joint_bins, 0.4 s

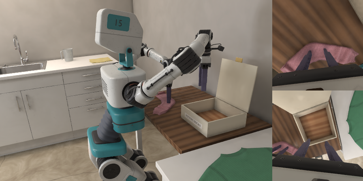R joints 146 42 -120 95 -50 99 -110, 411 -239 1025, 0 0 -100, -43 -90 0, 66. L joints 117 30 -110 113 -70 76 -134, 386 96 828, 0 0 -100, -52 -85 0, 55. Torso joints 205. Base. Camera -237 -1129 1403, 28 90 -34, 95 -32 -6

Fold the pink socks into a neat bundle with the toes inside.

128 128 128 128 128 128 128 132 123 127 125 130 122 123 131 109 128 128 128 128
